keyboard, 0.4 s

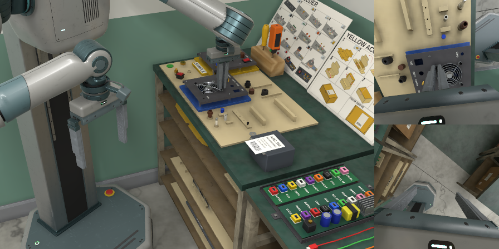R -207 728 940, 0 100 0, -64 0 -77, 128. L 153 953 1673, 0 100 0, -93 0 -37, 8. Base. Camera 1027, 1 57 82, 100 -1 0

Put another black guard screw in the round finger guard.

L> f2 x1
